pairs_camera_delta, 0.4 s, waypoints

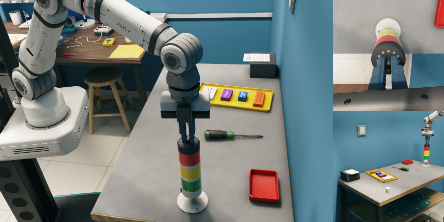R 53 65 794, 10 82 56, 99 0 -17, 8. Camera 748, -9 -82 -57

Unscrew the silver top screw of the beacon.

position x=-1 y=-1 z=+0 rotation rx=-4.9 ry=-42.5 rz=-29.6 grip=-8
